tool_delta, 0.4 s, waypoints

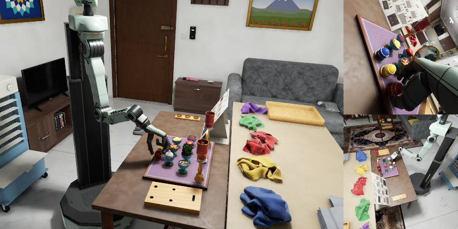R -40 792 1332, 9 94 -32, 97 0 25, 49, tips 19 22 149, 31 90 150, 8 89 150, -13 50 71. Base. Camera 1642, 2 39 92, 100 -5 0

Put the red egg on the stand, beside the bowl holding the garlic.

R476475440500500500504t500499500i500502500m500502500r500499507 B500500500
